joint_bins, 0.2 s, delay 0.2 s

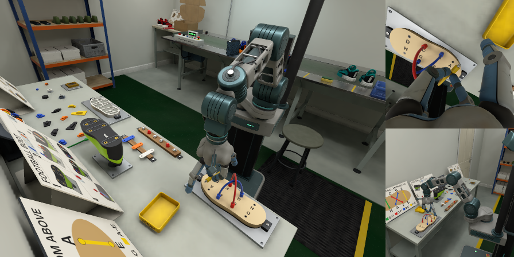R joints -51 54 33 89 -3 63 110, 591 113 109, -9 3 -100, -36 -93 0, 3, tips 0 -10 160, 97 0 156, 0 12 159, -97 0 156. Torso joints 584. Base. Camera 1034 288 609, -70 -43 -57, -56 82 7

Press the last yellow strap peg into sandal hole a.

125 133 127 137 126 122 130 0 128 128 128 128 128 128 128 128 128 128 128 128 128 128 128 128
